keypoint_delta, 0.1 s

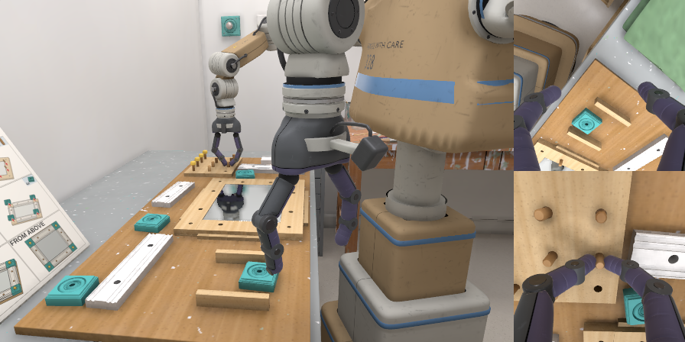R -103 328 1136, 0 100 0, 99 0 -14, 6, tips 0 -11 146, 0 11 146. L 53 203 356, 0 100 0, -84 0 -54, 80, tips 0 48 146, 0 -48 146. Base. Camera 374, -1 30 95, 100 3 0

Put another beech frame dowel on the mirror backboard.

R500500500506500499494500501t500511495i500485493 L500500500496500498504500503t500500500i500500500
